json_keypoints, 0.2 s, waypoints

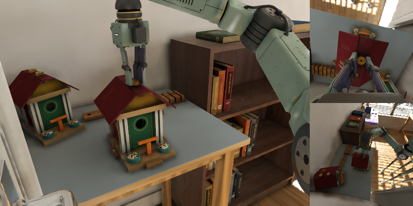R 690 135 234, 0 0 -100, -22 98 0, 22. Base. Camera 111 356 432, 82 -40 -41, -45 -89 -4
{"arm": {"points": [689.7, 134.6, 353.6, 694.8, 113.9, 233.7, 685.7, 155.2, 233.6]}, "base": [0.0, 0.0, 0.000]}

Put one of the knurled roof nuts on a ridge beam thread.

{"arm": {"points": [689.9, 134.4, 353.6, 687.6, 124.4, 233.7, 693.2, 143.8, 233.6]}, "base": [0.1, 0.0, 0.000]}
